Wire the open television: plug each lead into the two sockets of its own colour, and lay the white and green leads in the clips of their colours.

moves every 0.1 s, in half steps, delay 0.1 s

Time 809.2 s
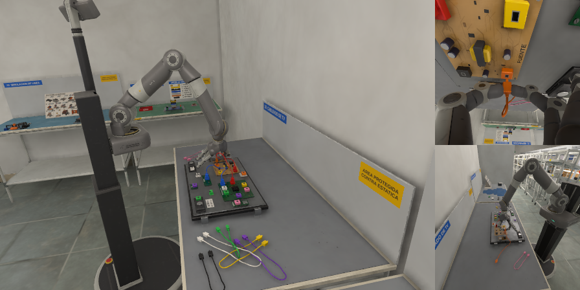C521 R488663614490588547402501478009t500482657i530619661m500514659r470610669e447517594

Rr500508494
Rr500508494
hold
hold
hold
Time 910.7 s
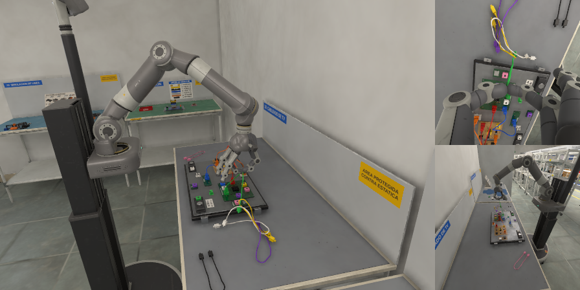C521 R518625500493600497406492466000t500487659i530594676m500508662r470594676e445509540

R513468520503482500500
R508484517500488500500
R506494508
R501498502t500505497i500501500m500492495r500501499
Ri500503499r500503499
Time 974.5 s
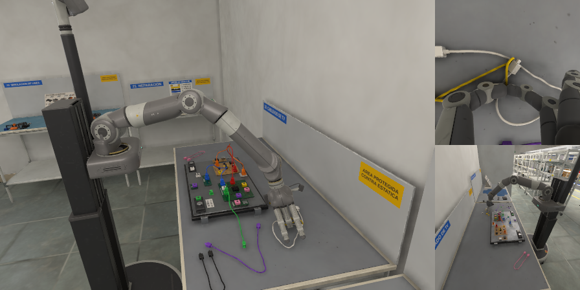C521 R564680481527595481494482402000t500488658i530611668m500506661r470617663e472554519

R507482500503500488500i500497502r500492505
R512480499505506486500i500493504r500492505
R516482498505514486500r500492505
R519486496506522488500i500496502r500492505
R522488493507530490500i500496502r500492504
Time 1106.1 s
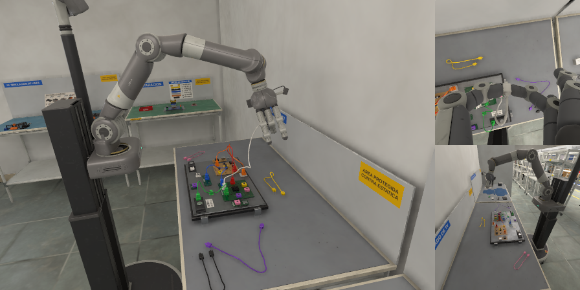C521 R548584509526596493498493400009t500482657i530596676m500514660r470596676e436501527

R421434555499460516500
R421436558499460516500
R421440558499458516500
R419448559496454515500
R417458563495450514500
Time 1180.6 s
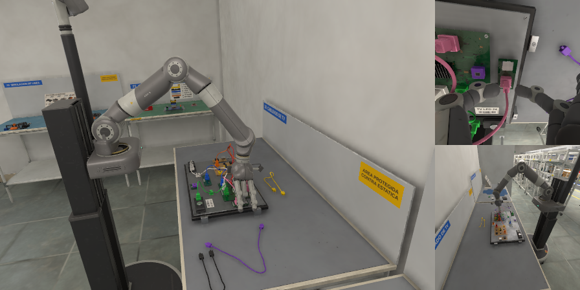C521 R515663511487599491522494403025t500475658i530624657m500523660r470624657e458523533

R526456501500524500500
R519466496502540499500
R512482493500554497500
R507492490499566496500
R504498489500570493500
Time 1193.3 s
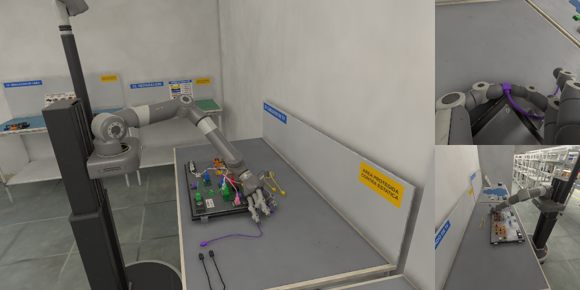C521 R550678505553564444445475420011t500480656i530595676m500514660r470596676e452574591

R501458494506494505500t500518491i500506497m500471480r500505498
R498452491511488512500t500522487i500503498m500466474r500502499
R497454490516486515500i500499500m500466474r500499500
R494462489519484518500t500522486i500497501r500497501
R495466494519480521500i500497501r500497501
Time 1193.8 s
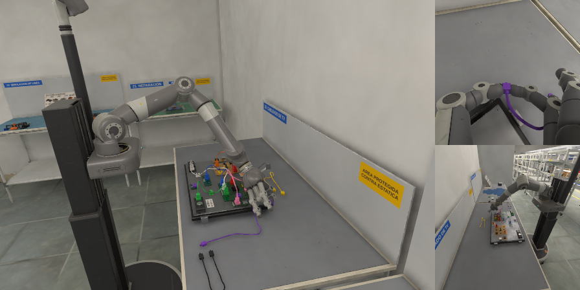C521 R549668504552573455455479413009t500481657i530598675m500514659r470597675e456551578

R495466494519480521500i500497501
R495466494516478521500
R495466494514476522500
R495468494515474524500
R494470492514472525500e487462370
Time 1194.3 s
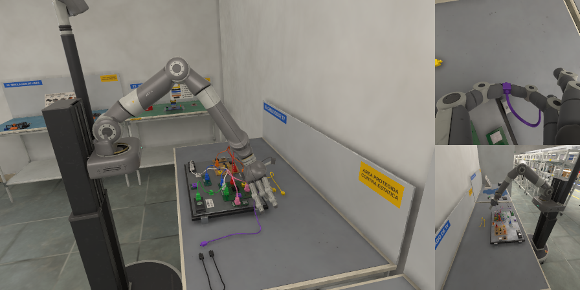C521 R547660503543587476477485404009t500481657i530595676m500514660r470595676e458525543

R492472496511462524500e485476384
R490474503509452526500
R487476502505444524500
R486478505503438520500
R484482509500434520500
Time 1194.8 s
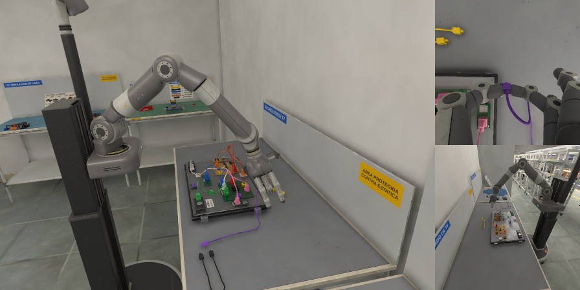C521 R544653503527596496522490403009t500481657i530595676m500514660r470595676e453519513

R486486511498432517500
R486486511495432516500
R484486512492434516500
R480490520490434513500
R475494527490432510500
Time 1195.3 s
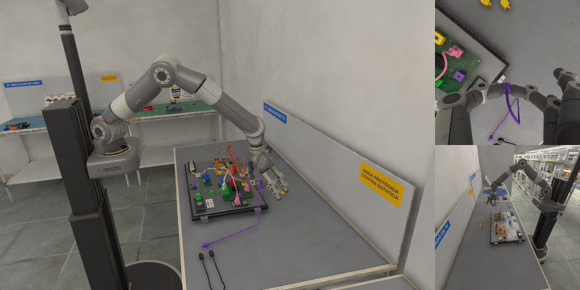C521 R539649506511599504577493437009t500481657i530595676m500514660r470595676e452521502

R467498535490432507500
R460504543491432504500
R456510548491438502500e490486507
R457514545491446502500
R456522538494460502500
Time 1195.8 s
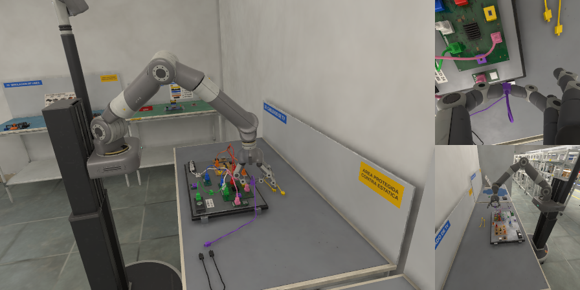C521 R529650517506600499600494496009t500481657i530595676m500514660r470595676e450518504

R457528533498474501500
R461534525500484500500
R466536518500492500500
R471536515500496500500
R477532510
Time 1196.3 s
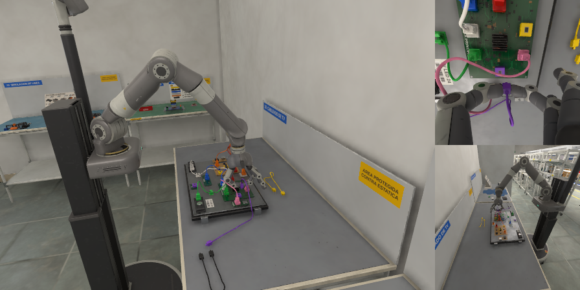C521 R518658525506600498599494516009t500481657i530595676m500514660r470595676e450517506

R485524504499498498500
R492516503
R495510504500500500500
hold
hold
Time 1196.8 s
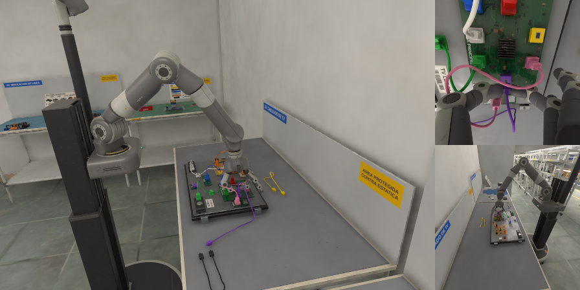C521 R515664526506600498598494517009t500481657i530595676m500514660r470595676e451518508

R500502500503498500500
R498506501
R498506501501498502500
R498506501
R502506499
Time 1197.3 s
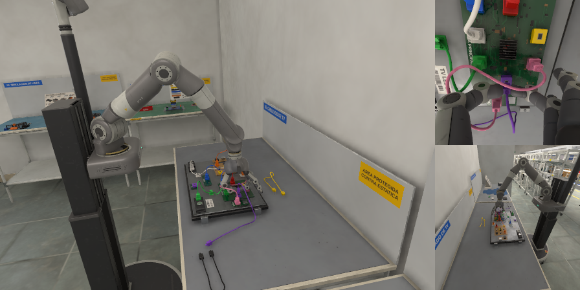C521 R515665526506600500598495518009t500481657i530595676m500514660r470595676e452519507

R500506497
R500506497
R499506498
R499508498
R499510498
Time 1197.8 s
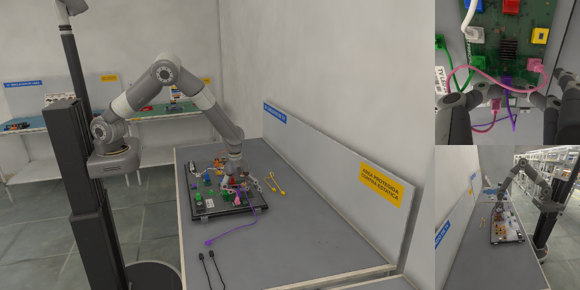C521 R515666526506600500598494518009t500481657i530595676m500514659r470595676e453520507

R500510500
hold
hold
hold
R499510498
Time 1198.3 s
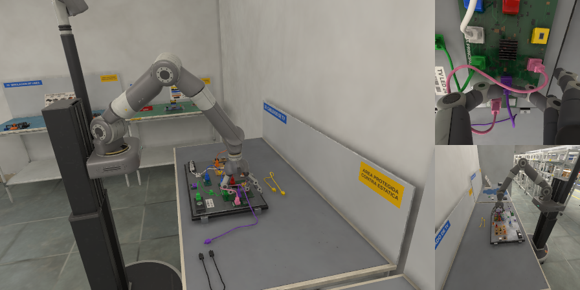C521 R515666526506600500598494518009t500481657i530595676m500514659r470595676e453520507

R499518498
R499526498
R500524500
hold
hold
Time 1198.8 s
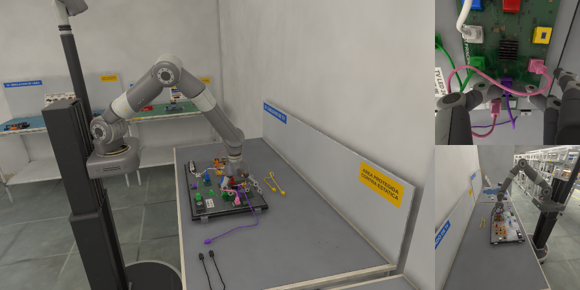C521 R515668526506600500598494518010t500481656i530595676m500514659r470595676e454521507

R499510498
R500504500
R500500500
R500496497
hold
hold
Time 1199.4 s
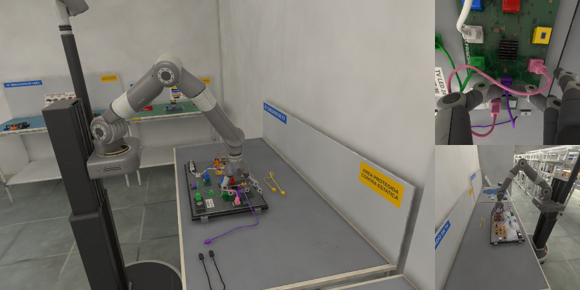C521 R515667526505600500598495518009t500481657i530595676m500514660r470595676e453521507

Rm500465474
Rt500516491i500508497m500474483r500507497
Rt500504498i500516491m500493495r500520489
Rt500494501i500522487m500508500r500523486
Rt500493501i500519487m500510500r500520487
Rt500493501i500513490m500510500r500514489
Rt500494501i500510492m500506501
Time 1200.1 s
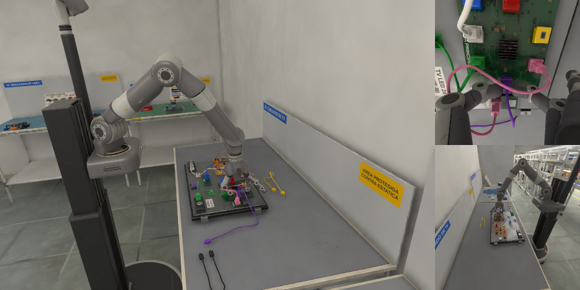C521 R515667526506600499598495518018t500478657i530615664m500519659r470617663e453521507

R500500503i500506495m500501501
Rm500499500
hold
hold
R499486498t500501500
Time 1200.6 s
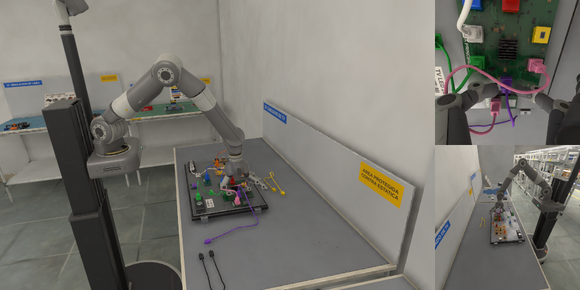C521 R515667526506600500598495518028t500472658i530624657m500523660r470625657e453521507

R500470497
R501454494t500502500
R501444494e472472486
R500432493
R500426490501498502500t500501500
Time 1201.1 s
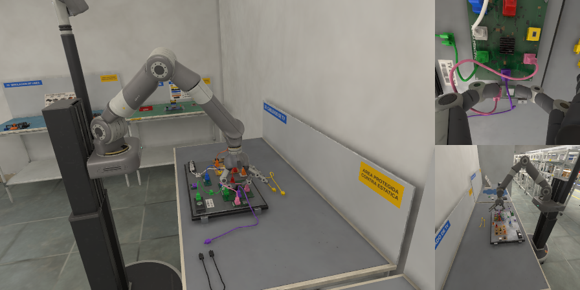C521 R515656525506600499598494518026t500474658i530625657m500523660r470625657e448515505

R494430482501488502500
R486442468500476500500
R472466446500460500500
R461486429501446502500
R456500418501436502500
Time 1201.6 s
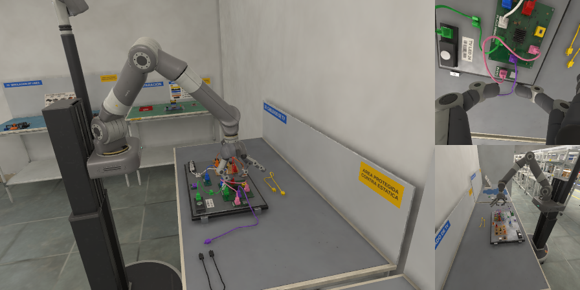C521 R509641513506600502588494547026t500474658i530625657m500523660r470625657e434506496

R454506412501430502500
R451508412501428502500
R451510412501428502500e453512428
R449510413501428502500e451516429
R452510413500430500500
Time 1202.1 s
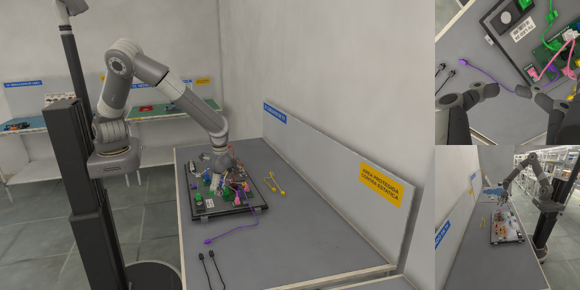C521 R497643491503600506544494589026t500474658i530625657m500523660r470625656e424507481

R454516417500430500500
R458526424500428500500
R463544435498428501500
R470562447498428501500
R477578460498430501500
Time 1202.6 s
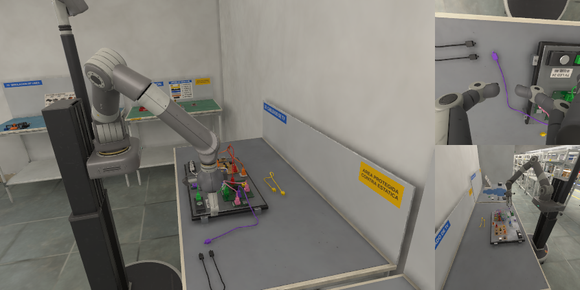C521 R485651470499600507477493597026t500474658i530625657m500523660r470625656e414513465

R483586468500434500500
R487582477500446500500e518560461
R490566483498460501500e517548472
R493546490497476500500
R498528497499488498500
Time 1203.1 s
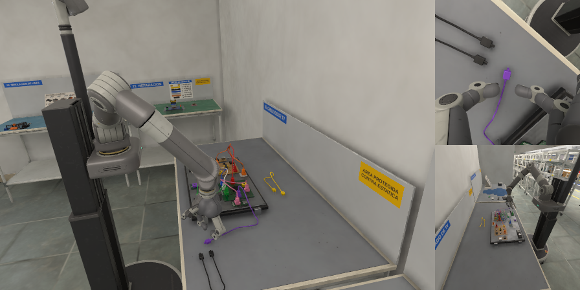C521 R481672463495600505432492573026t500474658i530625657m500523660r470625657e417529453

hold
R499502498
hold
hold
R500512503504502505500
R500524503509502508500
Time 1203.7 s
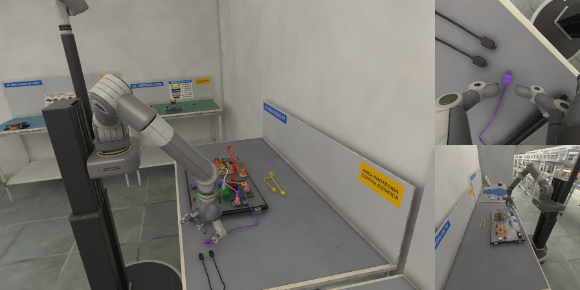C521 R481674463495600505429493571026t500474658i530625657m500523660r470625656e418532453

R498528501508502507500
R498528501
R500524503
R501518502
R500510500
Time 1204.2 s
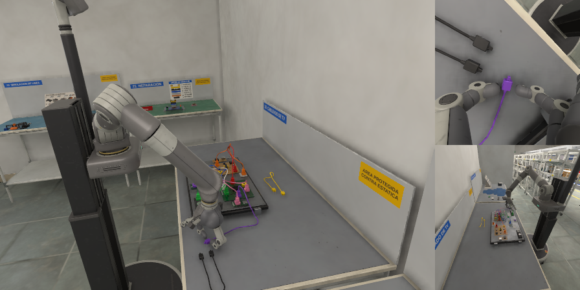C521 R480681463491599510431487571026t500474658i530625657m500523660r470625656e421539450

hold
hold
Rt500503501m500495500
hold
Rm500495500
Rt500502501m500495500r500499501
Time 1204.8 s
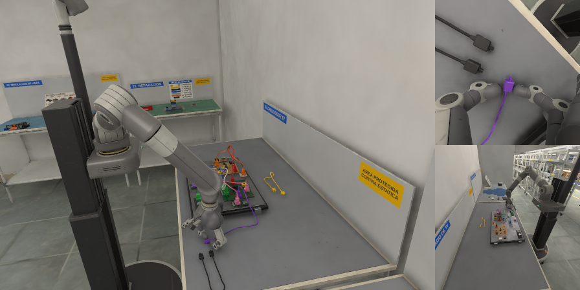C521 R481682463491599509431488571019t500477657i530625657m500520660r470626656e422539450

Rt500502501m500495500
Rt500502501m500495500
Rt500499501i500499501m500498499
Rt500501500i500496504m500495497r500494505
Rt500503499i500493506m500492495r500493506
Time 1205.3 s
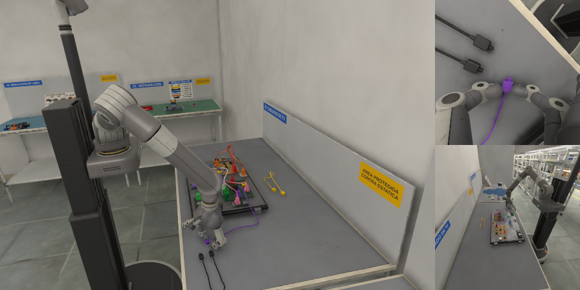C521 R481682463491599509431487571014t500479657i530624657m500516660r470625656e422539450

Rt500504498i500493506m500492495
Rt500505498i500492506m500491496r500493506
Ri500492506r500493506
Rt500505499i500492506
Ri500492505r500493506
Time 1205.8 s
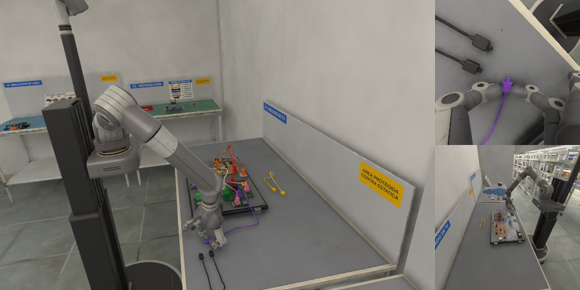C521 R480682463491599510431486571012t500480656i530614666m500514659r470624657e422540450

Ri500492505
R499498498i500492505r500493506
R497486500i500492505
R495468506497498500500i500492504r500492506
R486448518i500495502r500492506
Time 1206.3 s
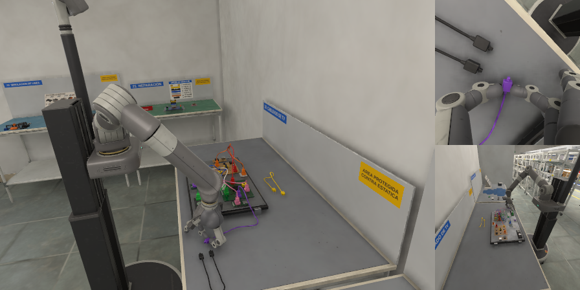C521 R480680463491599510431486571011t500480657i530602673m500515660r470619662e421539450

R472440536500496500500i500497501r500492506
R455442557501494502500i500496501r500492505e464442519
R441458575502494503500r500492505
R433482584502494503500r500492505
R438506577501494502500r500492505
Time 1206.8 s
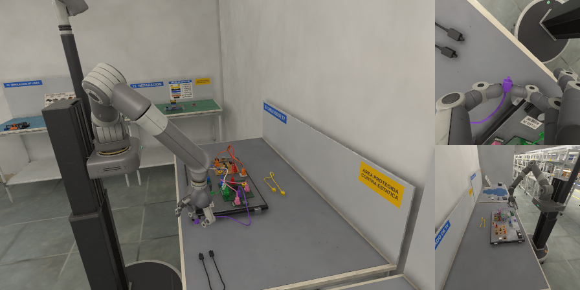C521 R469666478490599509428486568011t500480657i530594676m500515659r470607670e414524456

R450524563500494500500r500492504
R467530543
R484526522
R493518508t500505497r500496501
R498508501
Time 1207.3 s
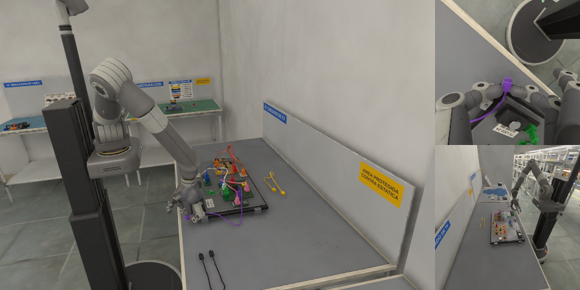C521 R459672491489599509425486565011t500480657i530594676m500515660r470598675e417521460

hold
hold
R500512500508500494500
R501522502514502489500
R502524499506500501500
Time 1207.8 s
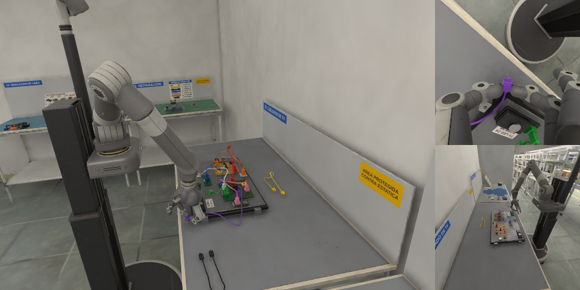C521 R459675491492599513425485565011t500480657i530594676m500515660r470594676e417523458

R503522500491498514500
R504518505479494526500
R502510506473492531500e591514554
R502506506469492531500
R501504504467492530500
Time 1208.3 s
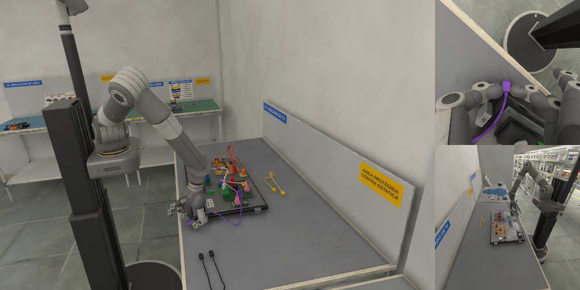C521 R459679490474597499426480564010t500480656i530594676m500514659r470594676e429528462

R501504504466490531500
R499504506466490528500
R499504506473492523500
R498504504480494517500
R498502501487496510500
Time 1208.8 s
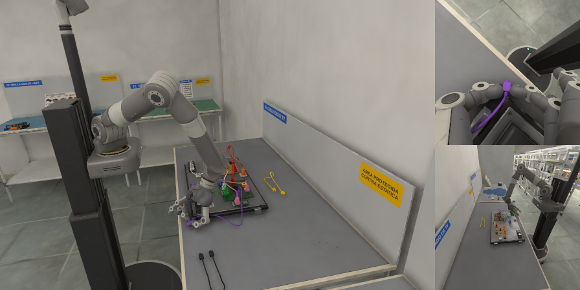C521 R459679490453584472426480564011t500480656i530594676m500514659r470594676e451534481

hold
hold
R497488500t500507498i500503499m500489495r500503499
R499470498502502499500t500514493i500506498m500479487r500506498
R506448498504506495500t500521487i500505498m500469477r500505498
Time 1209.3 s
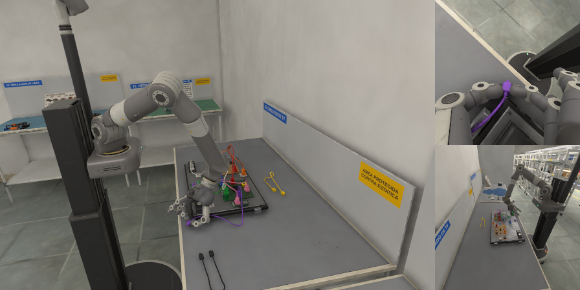C521 R458677490451581469426480565011t500480656i530595676m500514660r470596675e454535485

R515430496506514491500t500521487i500501500m500468476r500501500e450442483
R527418492508524484500t500520489i500497501m500469478r500496502e431434475
R536410491511530479500t500521487i500496502m500466474e419430476
R541404491512534476500m500465474e414430482
R544402495511536474500m500465473e414434490
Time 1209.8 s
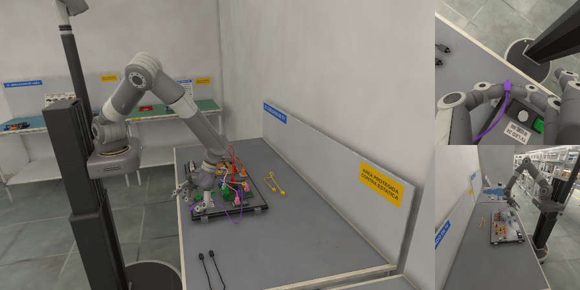C521 R465656489459590484438485577009t500483656i530596676m500515660r470596676e438518480

R547402502509540473500r500499500
R546400511507542477500
R543398520504544479500
R543394527503548480500
R544392532502550483500
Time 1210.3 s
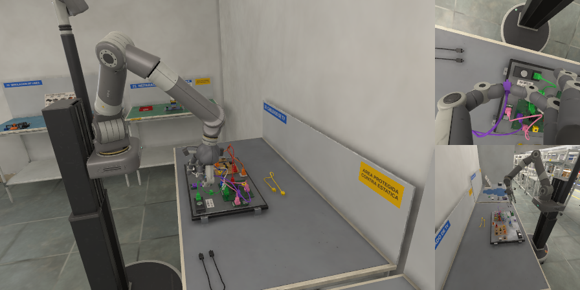C521 R478628492479598502470492595009t500483656i530595676m500515661r470595676e417501484

R545392536501550484500
R543396537498550484500
R540398543498552484500
R527410552496554485500
R514426562495556486500
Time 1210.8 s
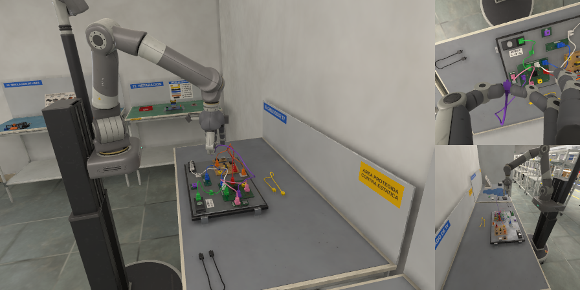C521 R490599503497600506518494598009t500483656i530595676m500515661r470595676e404489501

R496446578495562486500
R483462590492564486500
R474478595492564489500
R469492591492562489500
R468516577490554490500
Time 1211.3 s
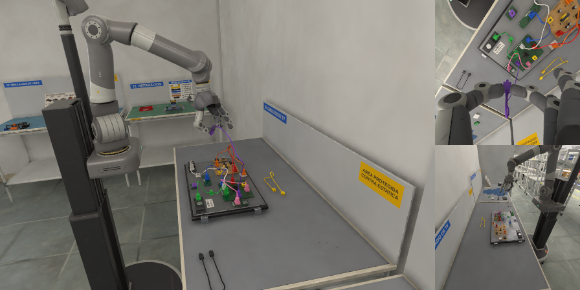C521 R486587528512599494574495567009t500483656i530595676m500515661r470595676e387482530

R465538567490544493500
R465556554491534494500
R467568540491526494500
R468572534491522494500
R468570534491522494500e555506453
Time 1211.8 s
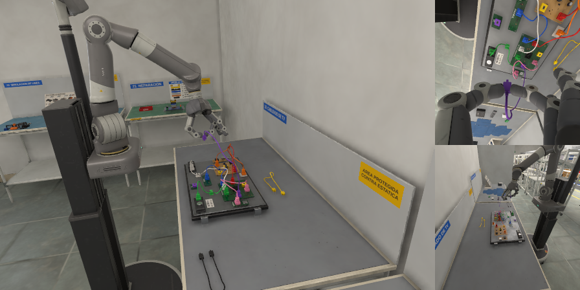C521 R478601541513597481590496543009t500483656i530595676m500515661r470595676e387482531

R468568534492522496500e571512448
R471568532492520496500e583520457
R471572532492518496500e593528474
R472576529490516497500
R474580525492512499500
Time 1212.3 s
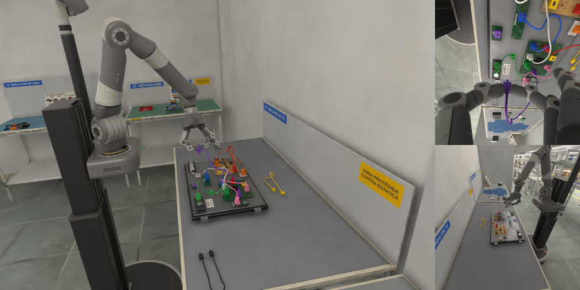C521 R469621549512594469597496525009t500483656i530595676m500515661r470595676e408486520

R474584519493510500500
R476584515493508500500
R478582514494506499500e588554526
R482580513494504499500e579556528
R486574511496504501500e567556532
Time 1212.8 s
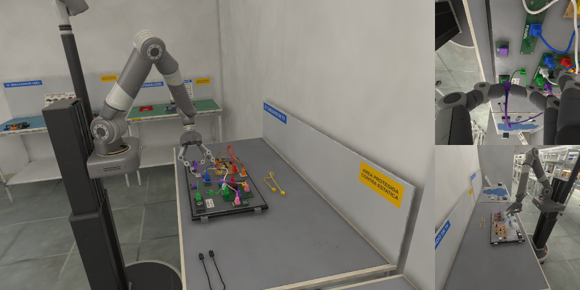C521 R463644554509592461598498518009t500483656i530595676m500515661r470595676e435499525

R488564507497502500500e553548527
R491554504
R497544502500500500500
R500534500t500522487m500464472
R500524500
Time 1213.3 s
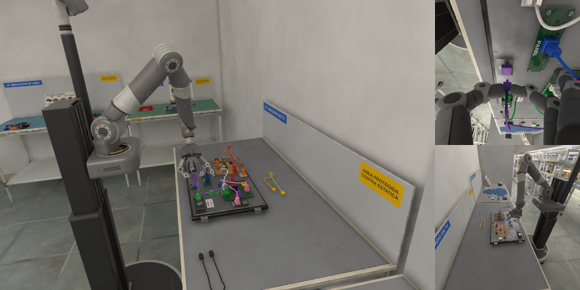C521 R460660556508591459599499516009t500483656i530595676m500515661r470595676e449513532

R500514500
Rt500520487i500499500m500465473r500499501
Rt500517489i500495502m500469478r500495502
Rt500514492i500492503m500473483r500491504
Rt500511494m500478487r500493503
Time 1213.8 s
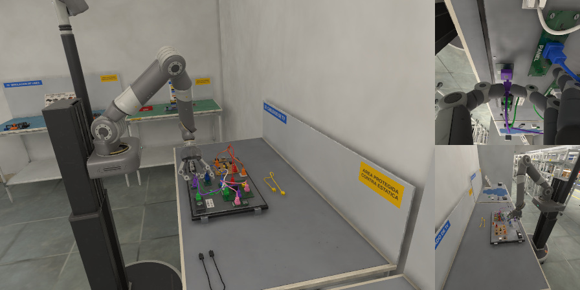C521 R461663556508591459599498516009t500483657i530593677m500515661r470593677e452515533

Rt500510495i500499501m500479488r500499500
Ri500503499r500504498
Ri500517492r500517492
Ri500522488r500522489
Ri500521488r500521488
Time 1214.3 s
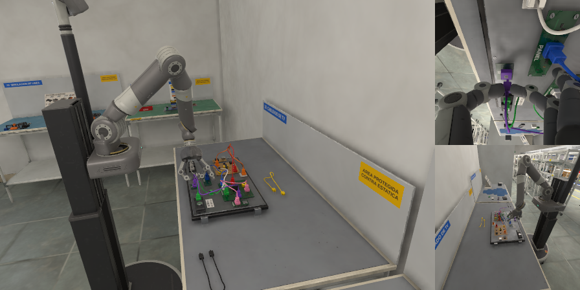C521 R461663556508591459599498516009t500483657i530597675m500515661r470597675e452515533

Ri500520486r500520486
Ri500516488r500517487
Ri500512490r500512491
Ri500508494r500507494
Rr500503497
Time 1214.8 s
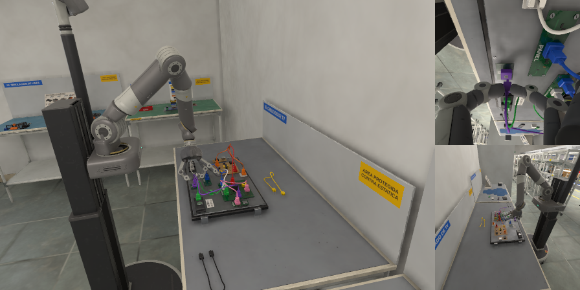C521 R461663556508591459599498516009t500483657i530623658m500515661r470624657e452515533

hold
hold
R496504501500496500500
R494508502501490502500
R496510501
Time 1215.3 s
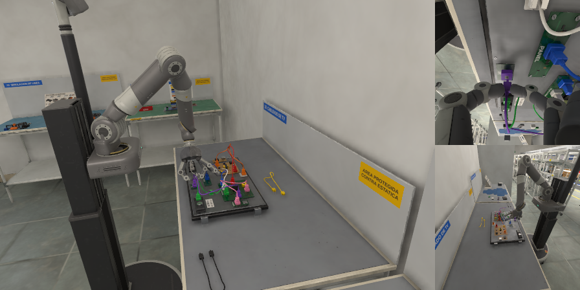C521 R460663556509591460598498518009t500483657i530626656m500515661r470626655e452515533

R499508498
R500506497
R502508496
R502510496498500501500
R502512496
R499516496
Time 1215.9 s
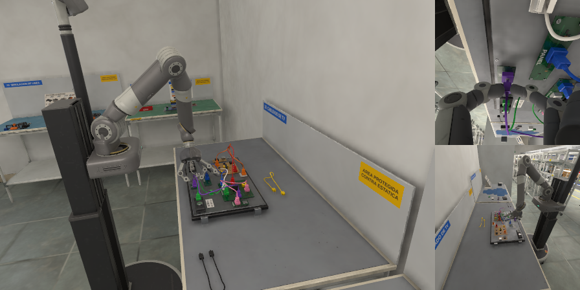C521 R460664556509591460598499521009t500483657i530626656m500515661r470626655e452516534

R499518496
hold
hold
hold
hold
